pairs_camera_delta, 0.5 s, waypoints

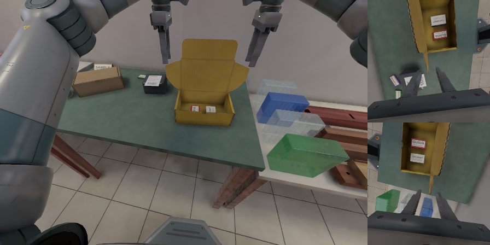R 291 -267 562, 0 69 72, 9 -72 69, 51. L -78 -292 587, 0 70 72, -10 72 -69, 49. Base. Head 6 46. Camera 469, 0 -69 -72

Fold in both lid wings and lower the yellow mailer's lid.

R: position x=-1 y=+14 z=+12 grip=-21 | L: position x=+0 y=+13 z=+12 grip=-20 | base forward=+0 left=+0 turn_left=+0.0 | head pan=-0.1 tilt=+0.0
